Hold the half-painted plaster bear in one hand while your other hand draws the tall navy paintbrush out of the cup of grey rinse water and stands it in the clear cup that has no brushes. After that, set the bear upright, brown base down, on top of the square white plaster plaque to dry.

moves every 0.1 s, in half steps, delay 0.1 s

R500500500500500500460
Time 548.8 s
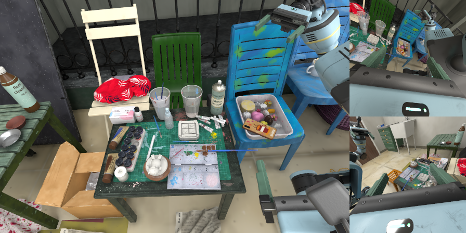C547 R575579411424521439437496577110e656627414 L540568286521537591594467491110e548610196

R487504501500504497500 L493508504501498501500
R466508501500510492500 L481520509501496504500
R440514503501516486500 L468536515501492504500
R420520504502522482500 L456548523503488506500
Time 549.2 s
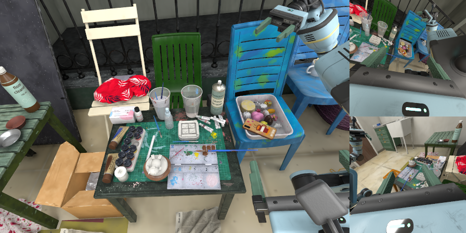C547 R565581411420527446444501583070e655624417 L535573289516536592595470495110e549613197

R408524505503528479500 L449558527504486507500
R405524505503530476500 L443564530504486510500
R405524505501530475500 L442566531504486510500
R406524506503530476500 L442564531504484510500
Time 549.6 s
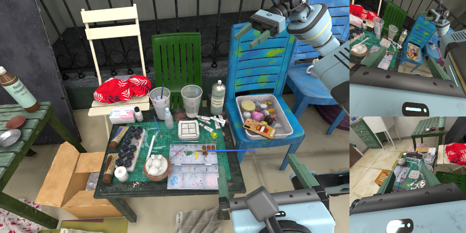C547 R547586412417541461461507592070e651612425 L524586294505535594597476503110e552621199

R409524507503530476500 L442566531504484510500
R411524505501530477500 L440566529504484510500
R409524507501530477500 L440566529504484510500
R412524507503530476500 L440566529504484510500
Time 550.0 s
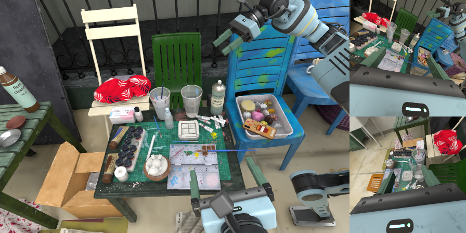C547 R524592413420558482486511598070e638597435 L509603302490532594598484516110e556629203

R412522507503532476500 L440564529504484510500
R412522507503532476500 L440564529504484510500
R412522507503530476500 L440564529505484509500
R411522505503530476500 L440566529505484509500
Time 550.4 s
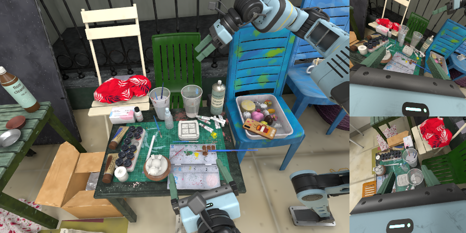C547 R507596414429570498508510599070e615583438 L498615308478528593596490525110e559636209

R411522505503530476500 L440566529504484510500
R413522505503530476500 L442564528504484510500
R413522505503530476500e384460464 L443562527502484509500
R415520504503528479500 L448556526504486507500
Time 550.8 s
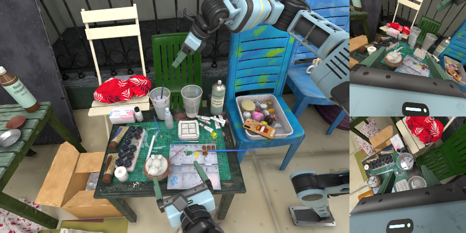C547 R488601415445582513531505595070e589572433 L485630314466524591593497536110e561640218

R428518503502524482500 L456546520504488507500
R446512503504518486500 L470534514503490506500
R466506501502512493500 L483520508
L493508504
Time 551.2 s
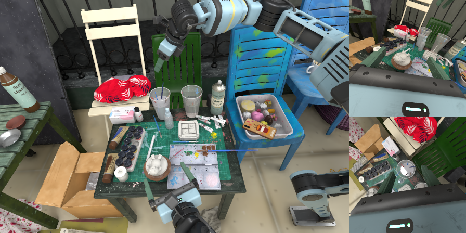C547 R475604415456587521544500590070e573567424 L478638318459521589591500542110e561642224

hold
hold
hold
R499506501e500490497 L500506500e497506497
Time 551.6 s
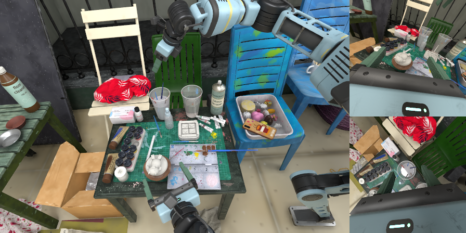C547 R475604415456587522545500590070e573567423 L478638318459521589591500542110e561642224

R497522500499500499500e502476493 L500522500e495520491
R497536500e502476490 L499540499e491534487
R499544501e503482489 L499546499e489540485
R501544501e502486487 L500542500e492540488
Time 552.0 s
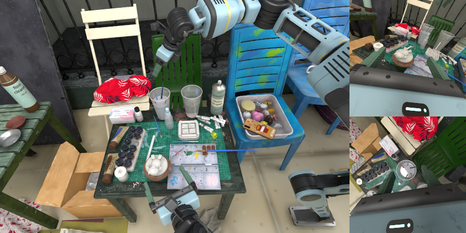C547 R474612415457588521544500590070e573563422 L477646317459521589591500542110e559648222

R503536500e504486486 L501536501e492536491
R503526500e502486485 L500526500e492532491
R503512503e501480483 Le493518493
Re502480487 L501502501
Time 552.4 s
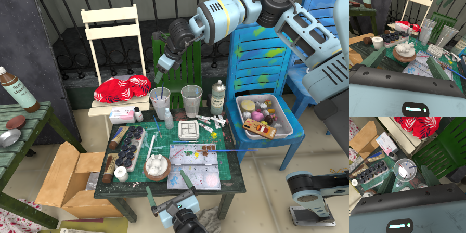C547 R475618415457588521545500590070e574559418 L477652317459521589591500542110e558655220

hold
hold
L500502500
L499502501
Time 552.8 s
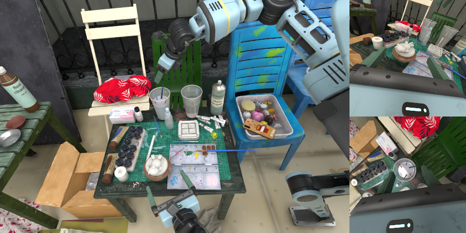C547 R475618415457588521544500590070e573558418 L478652318459521589591500542110e558654220

L494508514
L487514528
L482518537
L479520540
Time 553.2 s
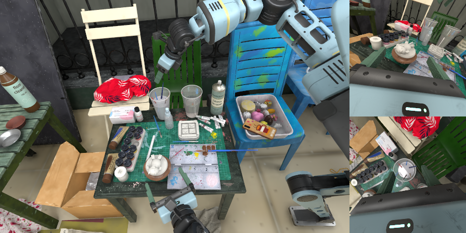C547 R475618415457588521544500590070e573558417 L475655323459521589591500542110e556653225

L476522543
L476524543
L476522543
L478522544
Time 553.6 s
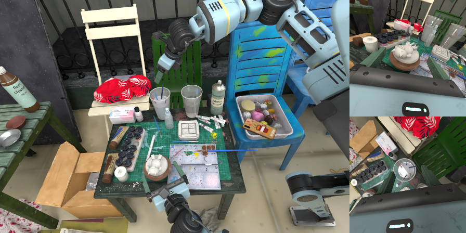C547 R475618415457588521545500590070e573558418 L469660334459521589591500542110e554650237

L482520537
L486516529
L491508514
L497504505
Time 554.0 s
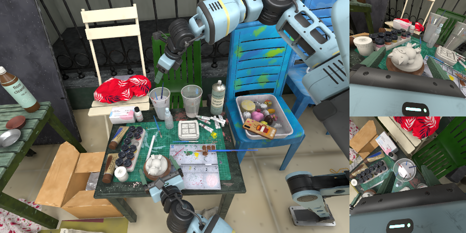C547 R475618415457588521544500590070e573558417 L467663339459521589591500542110e553647246

hold
L500500500
L500500500500500500460
L500500500500500500460
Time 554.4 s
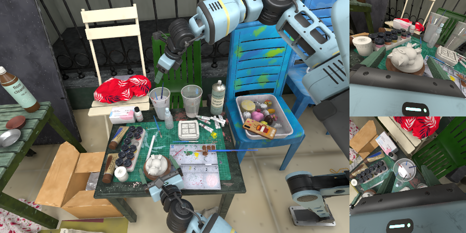C547 R475618415457588521544500590070e573558418 L467663339459521589591500542101e552647246

L500500500500500500460
L500500500500500500460
L499500499500498500490
L500500500500498500490
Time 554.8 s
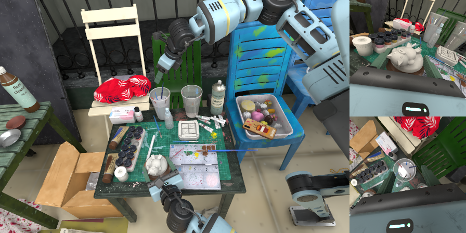C547 R475618415457588521544500590070e573558418 L467663339459521589591500542083e553647246

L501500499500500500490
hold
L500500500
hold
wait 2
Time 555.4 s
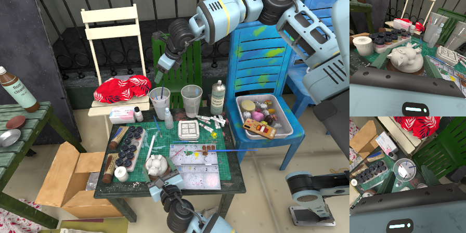C547 R475618415457588521544500590070e573558418 L467663339459521589591500542083e553647246

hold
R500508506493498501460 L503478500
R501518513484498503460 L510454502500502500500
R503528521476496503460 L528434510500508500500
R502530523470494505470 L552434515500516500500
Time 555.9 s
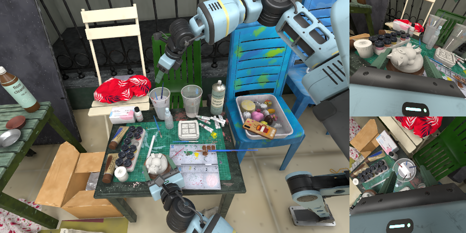C547 R475621417456589513543508590049e575563421 L469656339460521589591500541084e551646242

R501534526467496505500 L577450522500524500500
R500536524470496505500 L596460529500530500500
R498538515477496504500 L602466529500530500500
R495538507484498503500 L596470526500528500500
